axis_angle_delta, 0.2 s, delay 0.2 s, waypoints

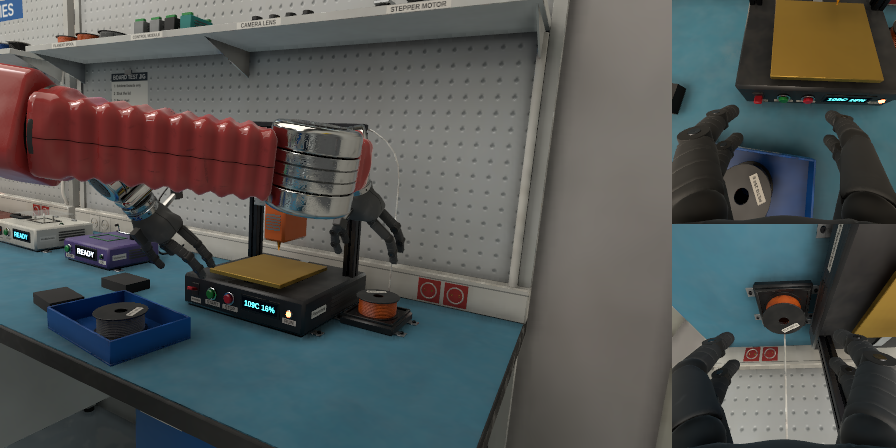R 605 -581 1036, 48 -15 -87, 30 95 0, 111, tips 18 -64 147, 18 64 147, -18 64 147, -18 -64 146. L 504 -214 990, 61 -18 -77, -28 -96 1, 100, tips 13 57 152, 18 -59 149, -18 -59 148, -18 58 148. Camera -307 -698 1226, 97 20 -15, 21 -98 6

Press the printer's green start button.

right position: -0.1 0.0 -0.1; gripper: 11.3; thumb: 0.0 0.0 0.0; index: 0.0 0.0 0.0; middle: 0.0 0.0 0.0; ring: 0.0 0.0 0.0
left position: 0.1 0.0 0.1; gripper: 12.6; thumb: 0.6 1.7 -0.6; index: 0.0 -1.5 -0.2; middle: 0.0 -1.5 -0.2; ring: 0.0 1.6 -0.2
